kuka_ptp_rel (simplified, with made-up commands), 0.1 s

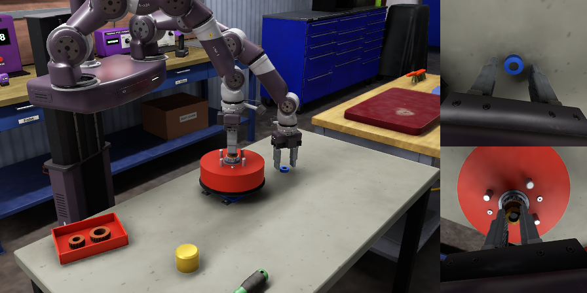R joints -33 48 29 75 0 29 -166, 432 50 151, -1 -1 -100, 33 -95 0, 22. L joints 7 78 27 36 0 39 -55, 555 247 28, 0 0 -100, 74 67 0, 52. Torso joints 912. Base. Camera 869 -1058 668, -36 84 -40, 92 39 -1

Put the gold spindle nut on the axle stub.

R: PTP_REL {A1 0.01, A2 -0.01, A3 0.04, A4 0.04, A5 0.00, A6 -0.07, A7 -0.01}
R: GRIP(0.1)
L: PTP_REL {A1 -0.05, A2 1.09, A3 -0.53, A4 -0.66, A5 0.00, A6 0.10, A7 0.05}
